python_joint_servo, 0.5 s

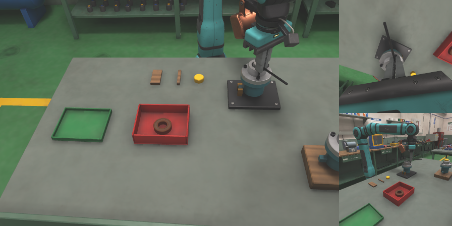R joints -19 -11 106 0 86 157, 514 155 147, -1 0 -100, 67 -74 0, 4. Camera 1178 55 662, -67 -16 -73, -16 98 -7
arm.servo_j([-0.330, -0.195, 1.849, -0.001, 1.497, 2.738])
arm.gripper.move(0.004)

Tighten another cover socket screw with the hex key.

arm.servo_j([-0.340, -0.206, 1.857, -0.013, 1.487, 1.560])
arm.gripper.move(0.000)
